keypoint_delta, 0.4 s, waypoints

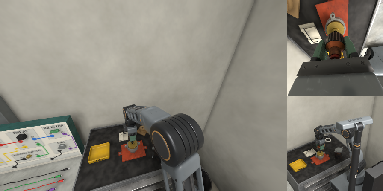R -75 514 437, 0 100 -1, 25 -1 -97, 51. Base. Camera 673, 0 46 89, 100 0 0

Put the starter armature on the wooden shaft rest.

R519475554503500491498500510 B500500500
